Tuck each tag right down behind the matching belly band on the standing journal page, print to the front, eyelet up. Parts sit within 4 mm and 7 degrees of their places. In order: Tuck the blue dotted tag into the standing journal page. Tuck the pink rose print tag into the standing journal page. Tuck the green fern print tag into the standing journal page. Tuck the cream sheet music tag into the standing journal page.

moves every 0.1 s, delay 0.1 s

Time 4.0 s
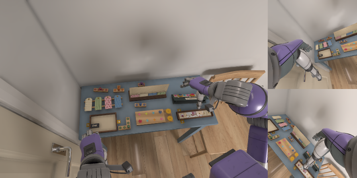C561 R562655326500600500457500590096t515488623i521606624m504606625r487607622e631653302 L469648270500600500543500410096t515512623i521394624m504394625r487393622e472661207

hold
R500498500 L500498500
R500494499e499496499 L500494499e501495499
R501489499e500491499 L501489499e501490498
R501484499e500486498 L501484499e501485498
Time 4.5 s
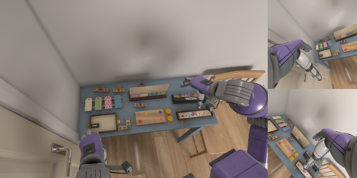C561 R562653325500600500457500590096t515488623i521606624m504606625r487607622e631652301 L469646270500600500543500410096t515512623i521394624m504394625r487393622e472660207

R500481499e500482497 L501481499e502482499
R500478500e499479496 L500478500e503479500
R500473500501500500500e498477495 L500473500e505476502
R500473500e498477495 L500473500e505476502
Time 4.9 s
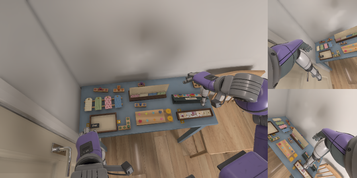C561 R562643325500600500457500590096t515488623i521606624m504606625r487607622e630644300 L469637269500600500543500410096t515512623i521394624m504394625r487393622e473652207

R500475500e498477495 L500475500501500500500e504477501
R500481500e500480496 L500480500e502481499
R500481500e500481497 L500481500e502481500
R500479500e499480497 L500480500e503480501
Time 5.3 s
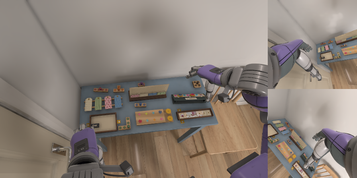C561 R562633325500600501457499590096t515488623i521606624m504606625r487607622e629635298 L469626269500600501543501410096t515512623i521394624m504394625r487393622e475642207

R500480500e500480497 L500480500e503480500
R500480500e500480497 L500479500e503479500
R500480500e500480497 L500480500e502480500
R500479500e500480497 L500480500e502480500
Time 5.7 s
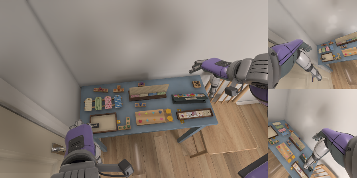C561 R562624325500600501457499590096t515488623i521606624m504606625r487607622e629626296 L469617269500600501543501410096t515512623i521394624m504394625r487393622e476633208

R500478500e499479496 L500479500e503479500
R500479500e500479496 L500479500e503479500
R500481500e500481497 L500481500e502481500
R500479500e500480497 L500479500e502480500
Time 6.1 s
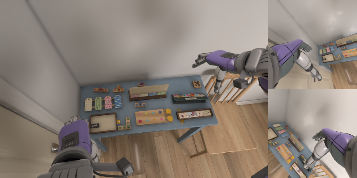C561 R562614325500600501457499590096t515488623i521606624m504606625r487607622e629617294 L469608269500600501543501410096t515512623i521394624m504394625r487393622e477624208

R500479500e501478496 L500479500e503479500
R500479500e501478495 L500478500500500501500e503479500
R500479500e501479496 L500479500e503479500
R500479500e500478496 L500479500e503479500
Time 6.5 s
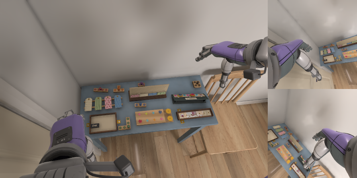C561 R562605325500600501457499590096t515488623i521606624m504606625r487607622e629607293 L469599269499600501543501410096t515512623i521394624m504394625r487393622e479614208

R499480500e501479496 L500480500e503480500
R499482500e502479496 L500482500e502482500
R500488501e504482498 L499488501e500485498
R500492502e503487498 L499492502499500500500e500489498
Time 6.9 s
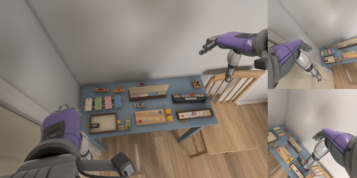C561 R562597325500600501457499590096t515488623i521606624m504606625r487607622e629598291 L469590269499600501543501410096t515512623i521394624m504394625r487393622e480606208

R499498503499500500500 L499498503499500499500
R499502502 L499501502
hold
hold
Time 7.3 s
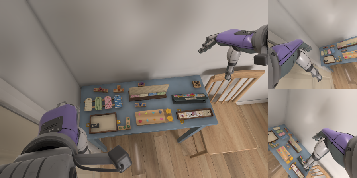C561 R561597326500600500457500590096t515488623i521606624m504606625r487607622e629595291 L469590270500600500543500410096t515512623i521394624m504394625r487393622e480603208

hold
R501499500500501500500 L501501500
R504505503498503502500 L505509504500499498500
R507512505496506504500 L510519508500498495500e493511498
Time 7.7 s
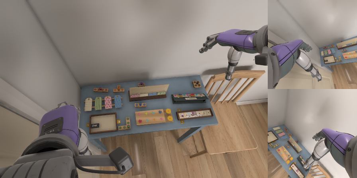C561 R562597326500600500458500591096t515488623i521606624m504606625r487607622e629595291 L469591270500600500543500410096t515512623i521394624m504394625r487393622e480603208

R512520509494511506500 L518531513500497493500e490519498
R516525512492513507500 L523539516500496491500e489526499
R518528513491514507500 L525544517500496489500e490527501
R517525512491515508500 L526543516500496488500
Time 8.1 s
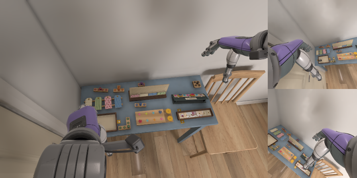C561 R567606330489599490474506596096t515488623i521606624m504606625r487607622e636601294 L478605276512599500547494412096t515512623i521394624m504394625r487393622e476612207

R517526511491515508500 L525544514499496488500
R518524512492515508500 L527544513500495488500
R518524513491514507500 L527544513500495488500
R518524512491514507500 L528545512500495488500
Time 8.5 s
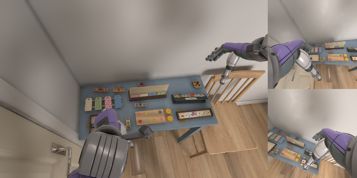C561 R574617335474595482495517598096t515488623i521606624m504606625r487607622e646610297 L490625282529596501551485416096t515512623i521394624m504394625r487393622e472624207

R517523512491514508500 L528544511500495488500
R518523512491515508500 L529545509500495487500e497522495
R518522512491515508500 L530545508500495487500e498521494
R518522512492515508500 L530544507500495487500
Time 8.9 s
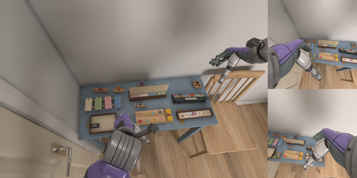C561 R581627340459588477513531594096t515488623i521606624m504606625r487607622e654617298 L504644287546589503554475420096t515512623i521394624m504394625r487393622e470635206

R518522512491515507500 L531545506499495487500
R518520512491514507500 L531543504500495487500
R518519512492514508500 L532544502500495486500
R518518512492515508500 L533543501500495486500
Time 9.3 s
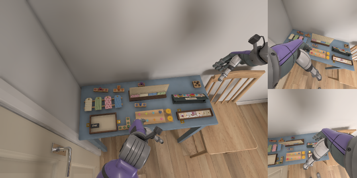C561 R589637345443579477529546584096t515488623i521606624m504606625r487607622e662624297 L518664289563578507554463424096t515512623i521394624m504394625r487393622e470645204

R518517512491515508500 L533542499500494486500
R518517511491514507500 L534542497500494486500e503523493
R519516512491515507500 L536542494499494485500
R518515511492515508500 L536540492499494485500
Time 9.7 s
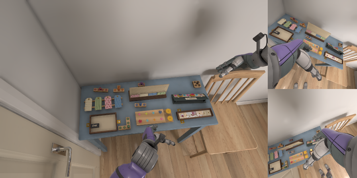C561 R596644350430569481540560569096t515488623i521606624m504606625r487607622e669629295 L534682289577563513551452429096t515512623i521394624m504394625r487393622e471656202

R518515511492515508500 L537540490500494485500
R518515511491514508500 L538539488500494485500
R518514512491514508500 L538538486500494485500
R518513512491515508500 L539537484500493484500
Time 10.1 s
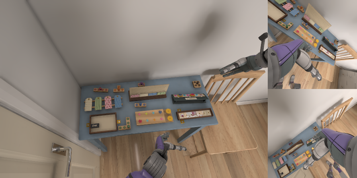C561 R604650355419557490545573551096t515488623i521606624m504606625r487607622e674633292 L551699284588544519545440434096t515512623i521394624m504394625r487393622e475669198

R519511512491515508500 L540536481500493484500
R518511511491515507500 L540534478499494484500
R518511511492515507500 L540532475499494484500e524535476
R517510511492515508500 L539530474500493485500e528534472
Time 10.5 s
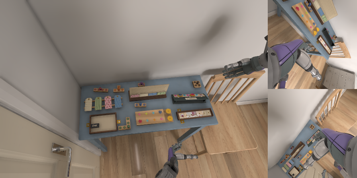C561 R611655361412547502545584530096t515488623i521606624m504606625r487607622e677636290 L569713276594521528535429438096t515512623i521394624m504394625r487393622e483685190

R518508511492514508500 L539528472500493485500e534533466
R518508511491514507500 L539526470499494485500
R518507511491515508500 L539525468499494485500
R516507511492514507500 L537522468500494486500
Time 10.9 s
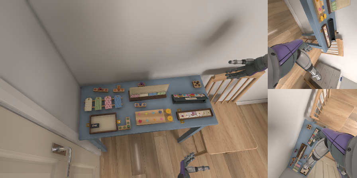C561 R619658366409537517539592509096t515488623i521606624m504606625r487607622e680638288 L586724263593500537523422442096t515512623i521394624m504394625r487393622e497699176

R513505509494511506500 L530516473500495489500
R509503506496508504500 L521511480499496492500
R505501503498504502500 L510506490
L503502497500500499500
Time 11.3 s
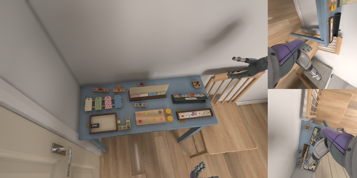C561 R625660370409531528531595496096t515488623i521606624m504606625r487607622e681639288 L597730253589486543515419444096t515512623i521394624m504394625r487393622e513705161

hold
hold
hold
Ri499500500m500493500r500499500
Ri497500500m500467494r500480501
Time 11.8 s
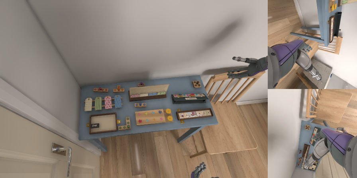C561 R625660370409531528531595495096t515488623i521606624m504606625r487607622e681639287 L597730253589486543515419443096t515512623i521394624m504394625r487393622e513705160

Ri495500500m501444473r501448487
Ri495500500m502448457r502437457
Rm501471460r502457447
Rr502485460
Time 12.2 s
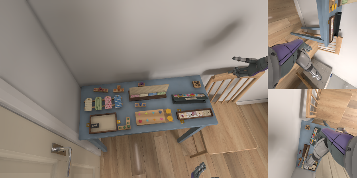C561 R625660370409531528531595496073t515488623i516605624m505547592r489545595e681639287 L597730253589486543515419443096t515512623i521394624m504394625r487393622e513705160

Rm501497492r501498486
Rm501500494r500500494
hold
Rm500501497
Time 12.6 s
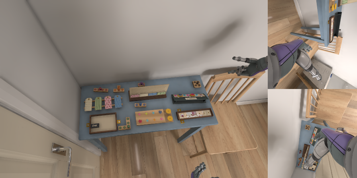C561 R625660370409531528531595496072t515488623i515605624m506543576r490540568e681639287 L597730253589486543515419443096t515512623i521394624m504394625r487393622e513705160

hold
hold
R498500500
R495499500500500502500
R490498499500499505500
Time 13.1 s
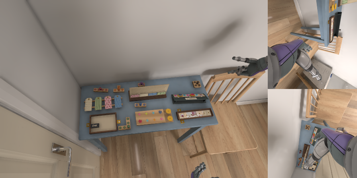C561 R624660370409531528531595496072t515488623i515605624m506544574r490540566e681639288 L597730253589486543515419443096t515512623i521394624m504394625r487393622e513705160

R484496498499499509500
R478494498499499512500
R475492497499499514500
R472490496499499517500
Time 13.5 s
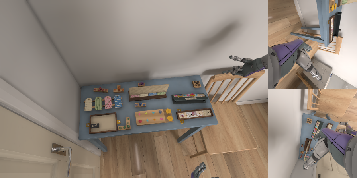C561 R616657369405517527517598495072t515488623i515605624m506544574r490540566e680641288 L597730253589486543515419443096t515512623i521394624m504394625r487393622e513705160

R471487495498500520500
R471484495496501523500e499515499
R472480495494501526500e497518500
R475478496493502529500e498519499
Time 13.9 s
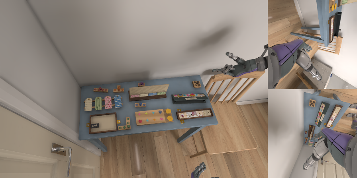C561 R603650367405488527485598491072t515488623i515605624m506544574r490540566e680645288 L597730253589486543515419443096t515512623i521394624m504394625r487393622e513705160

R481475497491504531500e500519497
R489475499488506531500e501520495
R497475503485507532500e501522493
R506478507483508534500
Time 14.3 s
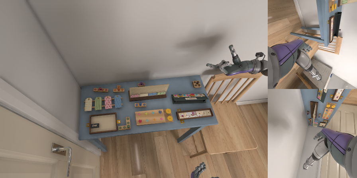C561 R596637367421452539442579479072t515488623i515605624m506544574r490540566e679654287 L597730253589486543515419443096t515512623i521394624m504394625r487393622e513705160

R516483511480510535500
R525490515477511534500
R534499518473512534500
R542510520470513533500
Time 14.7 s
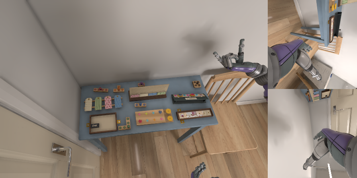C561 R606630374459438567409531473072t515488623i515605624m506544574r490540566e680664283 L597730253589486543515419443096t515512623i521394624m504394625r487393622e513706160

R548523520468514531500
R551535517466513529500e510520477
R552545512465513527500e513516475
R551554505463512525500
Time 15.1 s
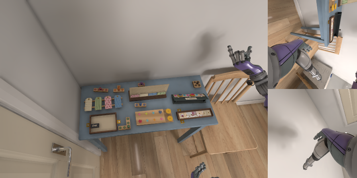C561 R629643382499470595403477491072t515488623i515605624m506544574r490540566e684673274 L597730253589486543514419443096t515512623i521394624m504394625r487393622e513705160

R546560497462511522500
R541562488462510520500e513510471
R535562479463508519500e512508470
R530562469463506518500e513505470
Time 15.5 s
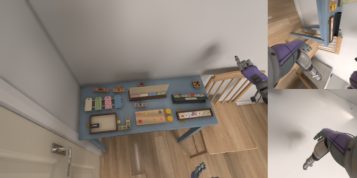C561 R649672379515529595417451528072t515488623i515605624m506544574r490540566e690678262 L597730253589486543515419443096t515512623i521394624m504394625r487393622e513706160

R523554462464504515500e514501471
R517549455464502514500e514498472
R511539451467501513500e513494473
R508532448468499512500e513491474
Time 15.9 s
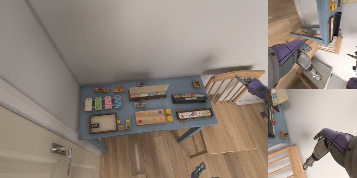C561 R658697360506576565430456557072t515488623i515605624m506544574r490540566e696679248 L597730253589486543515419443096t515512623i521394624m504394625r487393622e513706160

R504524447470498511500e512489477
R501517446473497509500e511488479
R499510446474496508500e511486480
R498505448475495508500e510485483
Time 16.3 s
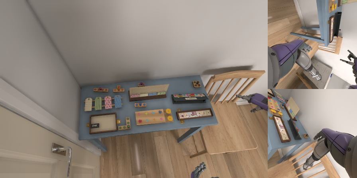C561 R659707335491596527434474570072t515488623i515605624m506544574r490540566e701675237 L597730253589486543514419443096t515512623i521394624m504394625r487393622e513705160

R497500452478494507500e508486485
R497497455480494506500e507486487
R497494460483494505500e506488489
R498493465485495504500e505489491
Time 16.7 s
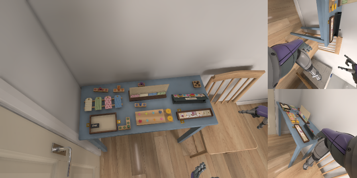C561 R657707313480598495430489571072t515488623i515605624m506544574r490540566e705669230 L597730253589486543514419443096t515512623i521394624m504394625r487393622e513705160

R498492469487495504500e505487493
R498493475489496503500e504489495
R498494480491496502500e503493495
R499495486494497502500e502494497
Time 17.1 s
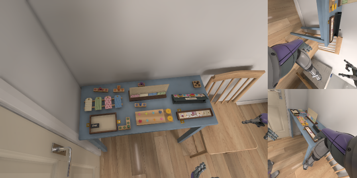C561 R656703299476594477426498567072t515488623i515605624m506544574r490540566e707664226 L597730253589486543514419443096t515512623i521394624m504394625r487393622e513706160

R500497492496498501500e501497499
R500499497e500500501
hold
hold
